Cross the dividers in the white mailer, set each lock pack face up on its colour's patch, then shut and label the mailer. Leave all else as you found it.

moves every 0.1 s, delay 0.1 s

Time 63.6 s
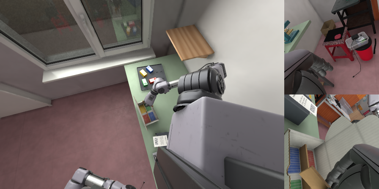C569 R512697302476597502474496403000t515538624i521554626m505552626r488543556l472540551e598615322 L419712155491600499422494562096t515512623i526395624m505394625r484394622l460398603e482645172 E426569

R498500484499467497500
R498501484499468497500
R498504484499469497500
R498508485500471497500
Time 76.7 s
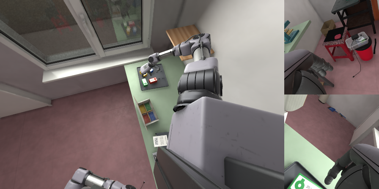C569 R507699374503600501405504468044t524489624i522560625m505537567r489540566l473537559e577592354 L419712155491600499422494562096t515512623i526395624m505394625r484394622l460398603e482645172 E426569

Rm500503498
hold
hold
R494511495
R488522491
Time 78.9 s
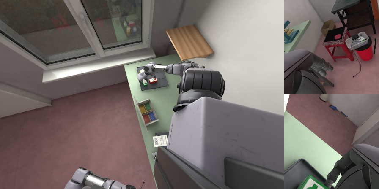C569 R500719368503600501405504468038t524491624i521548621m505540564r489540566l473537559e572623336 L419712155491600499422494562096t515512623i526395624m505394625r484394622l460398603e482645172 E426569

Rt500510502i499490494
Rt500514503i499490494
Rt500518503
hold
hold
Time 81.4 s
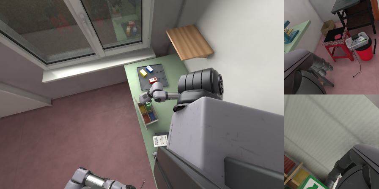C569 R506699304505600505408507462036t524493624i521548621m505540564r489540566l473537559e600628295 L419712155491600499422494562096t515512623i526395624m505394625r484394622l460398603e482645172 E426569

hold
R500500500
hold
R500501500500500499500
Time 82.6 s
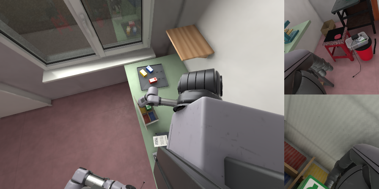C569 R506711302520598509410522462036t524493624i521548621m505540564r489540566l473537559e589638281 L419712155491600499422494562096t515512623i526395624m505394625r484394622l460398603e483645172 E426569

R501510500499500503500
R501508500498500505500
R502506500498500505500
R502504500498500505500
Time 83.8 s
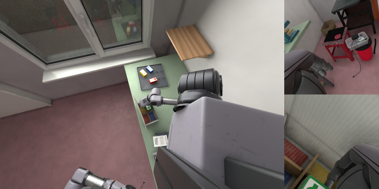C569 R506716302507600505408509461037t524493624i521549621m505540564r489540566l473537559e594635285 L419712155491600499422494562096t515512623i526395624m505394625r484394622l460398603e482645172 E426569

Rt501500501i500504503
Rt501503502i500504502
Ri500502501
Rt500499500
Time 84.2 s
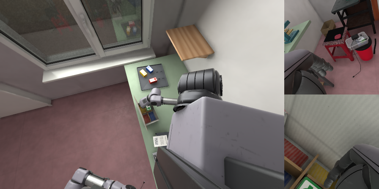C569 R506716302508600505408509461040t525492625i521554624m505540564r489540566l473537559e594635285 L419712155491600499422494562096t515512623i526395624m505394625r484394622l460398603e482645172 E426569

hold
Ri500500501
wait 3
R500493500
R500483500
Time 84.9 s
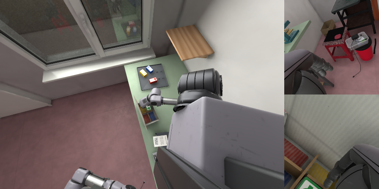C569 R506715302507600505408509461041t524491624i521554625m505540564r489540566l473537559e594634286 L419712155491600499422494562096t515512623i526395624m505394625r484394622l460398603e482645172 E426569

R500473500
R501466501500501500500
R502465509500508503500
R504470520500515507500
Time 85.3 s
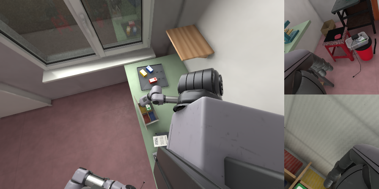C569 R507704303507600505407508463041t524491624i521554625m505540564r489540566l473537559e598631288 L419712155491600499422494562096t515512623i526395624m505394625r484394622l460398603e482645172 E426569

R506482529502523510500
R507493534503528512500t500501500
R506500532504527512500
R506502530505525510500
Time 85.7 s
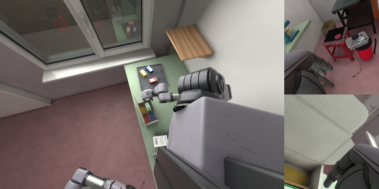C569 R508697315495600507400495496040t525492624i521554625m505540564r489540566l473537559e607620297 L419712155491600499422494562096t515512623i526395624m505394625r484394622l460398603e482645172 E426569

R506502527505523508500
R504502523504520507500
R504502521503519506500
R504502520502518505500
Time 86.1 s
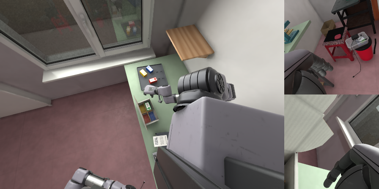C569 R510697326487598516405483527040t525492624i521554625m505540564r489540566l473537559e609618296 L419712155491600499422494562096t515512623i526395624m505394625r484394622l460398603e482645172 E426569

R504502526502522506500
R504501535502528507500
R504501540501532507500
R505501541500533507500
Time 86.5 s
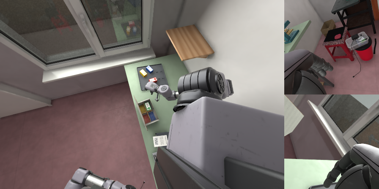C569 R512698339486596523422475557040t525492624i521554625m505540564r489540566l473537559e608617302 L419712155491600499422494562096t515512623i526395624m505394625r484394622l460398603e482645172 E426569

R506501542499533507500
R507501544499534507500
R506500543498533507500
R505501542497533506500
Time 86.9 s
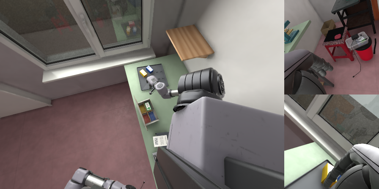C569 R515698357488595527460470586040t525492624i521554625m505540564r489540566l473537559e602622304 L419712155491600499422494562096t515512623i526395624m505394625r484394622l460398603e482645172 E426569

R505501543496533505500
R505501543495533504500
R505500542493533503500
R505501542492533504500
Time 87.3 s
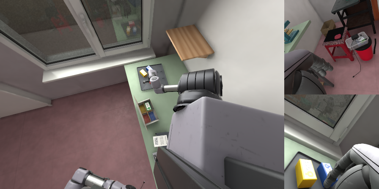C569 R518698375493596526506475597040t525492624i521554625m505540564r489540566l473537559e593627312 L419712155491600499422494562096t515512623i526395624m505394625r484394622l460398603e482645172 E426569

R505501541492533505500
R506501540491532505500
R506501539490531506500
R506500538491530508500
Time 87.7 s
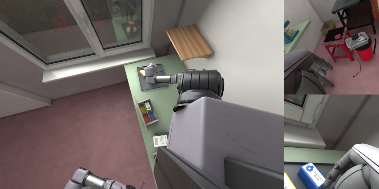C569 R520699392495598517551488585040t525492624i521554625m505540564r489540566l473537559e580628325 L419712155491600499422494562096t515512623i526395624m505394625r484394622l460398603e483645172 E426569

R505500532492526507500
R504500524494520506500
R502500513497512504500
R501500504499504501500
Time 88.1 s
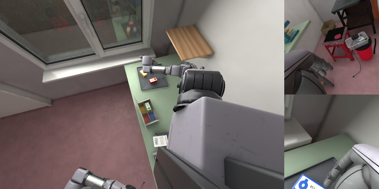C569 R522699405489599509577503563040t525492624i521554625m505540564r489540566l473537559e570625335 L419712155491600499422494562096t515512623i526395624m505394625r484394622l460398603e483646172 E426569

R500500500
hold
Rt500497500i500505501
hold
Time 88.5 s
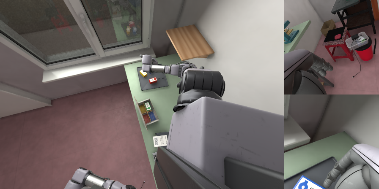C569 R522699405489599509578503562040t525492624i521554625m505540564r489540566l473537559e569624336 L419712155491600499422494562096t515512623i526395624m505394625r484394622l460398603e482645172 E426569

Ri500505501
Ri500503500
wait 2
Ri500500499
Ri500499499
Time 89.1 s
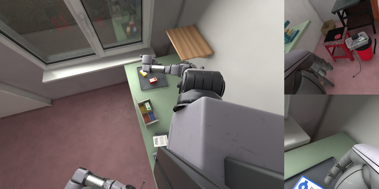C569 R522699405489599509578503562046t524489624i522560626m505540564r489540566l473537559e569624336 L419712155491600499422494562096t515512623i526395624m505394625r484394622l460398603e482645172 E426569

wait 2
R504511507
R509522514
R511529517
R510529517
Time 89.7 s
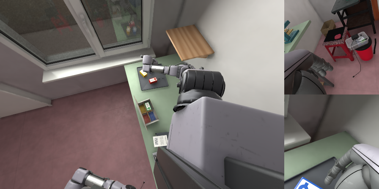C569 R525705409489599509578503562045t524489624i522559625m505540564r489540566l473537559e564628334 L419712155491600499422494562096t515512623i526395624m505394625r484394622l460398603e482645172 E426569

R507527512
R503523506
R501520501
R500516500
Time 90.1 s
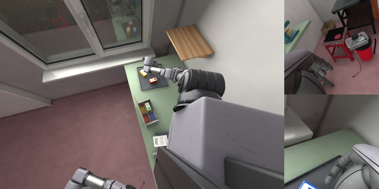C569 R527716413489599508578504562045t524489624i522559625m505540564r489540566l473537559e555632331 L419712155491600499422494562096t515512623i526395624m505394625r484394622l460398603e483645172 E426569

R500510500
hold
hold
hold
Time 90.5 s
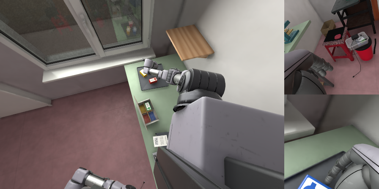C569 R527719413489599509578503562045t524489624i522559625m505540564r489540566l473537559e552634330 L419712155491600499422494562096t515512623i526395624m505394625r484394622l460398603e482645172 E426569

hold
hold
R501499501
hold
R500500501
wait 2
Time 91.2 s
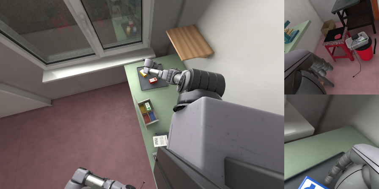C569 R527719413489599509578503562045t524489624i522559625m505540564r489540566l473537559e552633331 L419712155491600499422494562096t515512623i526395624m505394625r484394622l460398603e482645172 E426569

Rt500505501i499492498
Ri499489496
Ri499489496
Ri499491496
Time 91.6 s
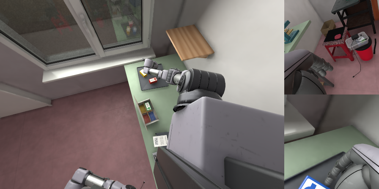C569 R527719413489599509578503562038t525493624i521552623m505540564r489540566l473537559e552633331 L419712155491600499422494562096t515512623i526395624m505394625r484394622l460398603e482645172 E426569

Rt499502500i499489495
Rt499505500i499489494
Rt498508500i499490494
Rt499513501i499490494
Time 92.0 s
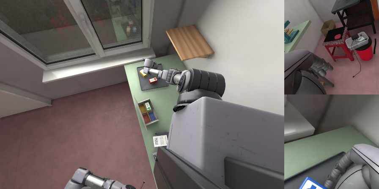C569 R527719413489599509578503562038t524490623i520547621m505540564r489540566l473537559e552633331 L419712155491600499422494562096t515512623i526395624m505394625r484394622l460398603e482645172 E426569

Rt499515502
Rt500515503i499490494
hold
hold
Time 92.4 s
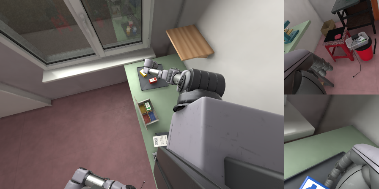C569 R527719413489599509578503562036t523493624i521549621m505540564r489540566l473537559e552633331 L419712155491600499422494562096t515512623i526395624m505394625r484394622l460398603e482645172 E426569

R500490500
R500480500
R501470501
R500465499500499500500
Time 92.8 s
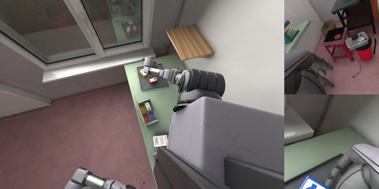C569 R527715413489599509578503562036t523494624i521550622m505540564r489540566l473537559e556632332 L419712155491600499422494562096t515512623i526395624m505394625r484394622l460398603e482645172 E426569

R497464490500493499500
R494469477501486497500
R491480462503477496500
R489489452504471496500
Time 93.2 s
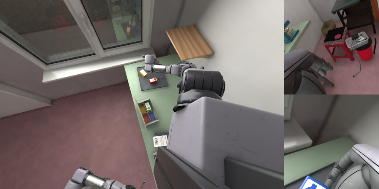C569 R526700407491599510569499573036t523494624i521550622m505540564r489540566l473537559e576621335 L419712155491600499422494562096t515512623i526395624m505394625r484394622l460398603e482645172 E426569

R489495448504469496500
R488495447505468496500
R489495446505467497500
R490496447504468498500
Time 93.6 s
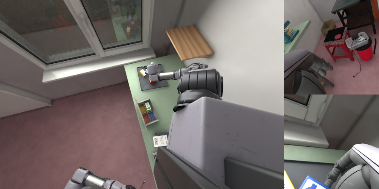C569 R521697388492599513535491593036t523494624i521550622m505540564r489540566l473537559e587620329 L419712155491600499422494562096t515512623i526395624m505394625r484394622l460398603e482645172 E426569

R492497445503467498500
R492498445502467498500
R493498445501467498500
R493498445501467497500
